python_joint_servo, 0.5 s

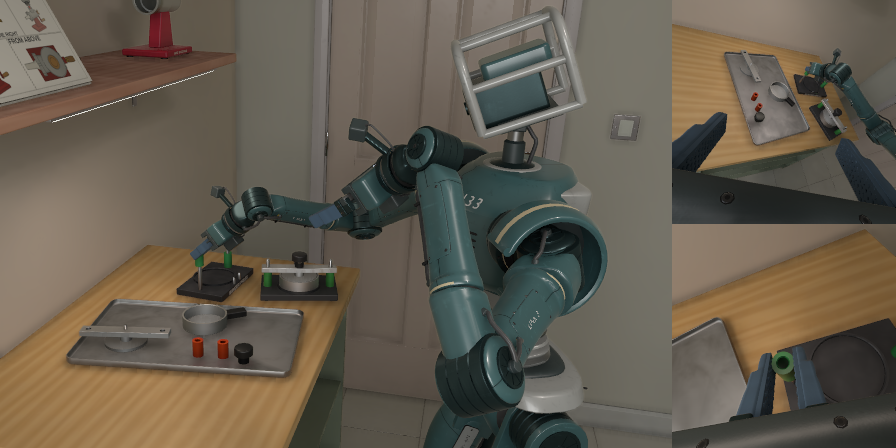R joints 38 47 -29 96 -160 79 54, 595 -419 117, 63 -37 -68, -51 -86 0, 19. L joints 74 52 -23 133 -83 83 43, 357 116 409, 48 -69 -54, -69 -68 27, 110. Torso joints 465. Base. Camera 542 1145 737, -16 -93 -33, -99 16 4
right.servo_j([0.656, 0.828, -0.514, 1.680, -2.796, 1.387, 0.941])
right.gripper.move(0.019)
left.servo_j([1.295, 0.902, -0.404, 2.328, -1.444, 1.456, 0.751])
left.gripper.move(0.110)
torso.move(0.465)
base.move(0.000, 0.000, 0.000)

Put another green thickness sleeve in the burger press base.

right.servo_j([0.579, 0.805, -0.539, 1.623, -2.861, 1.276, 0.987])
right.gripper.move(0.015)
